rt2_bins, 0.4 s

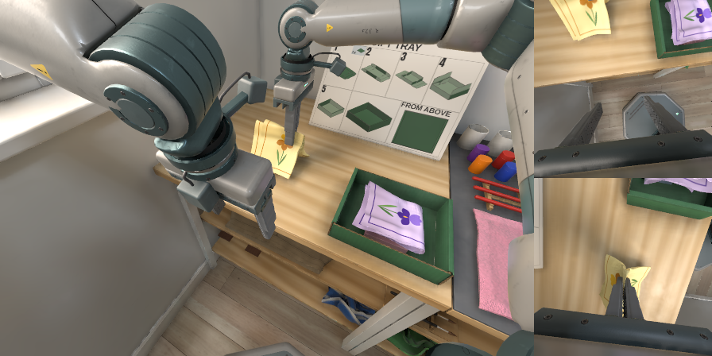R 617 -163 92, 0 0 -100, -80 60 0, 3. L 359 -12 132, 18 -16 -97, -63 -78 1, 90. Base. Head -10 45. Camera 135 -15 447, 69 -12 -71, -17 -98 0

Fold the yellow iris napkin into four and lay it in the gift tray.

0 121 127 157 127 129 137 255 128 128 128 128 128 128 75 128 128 128 128 128
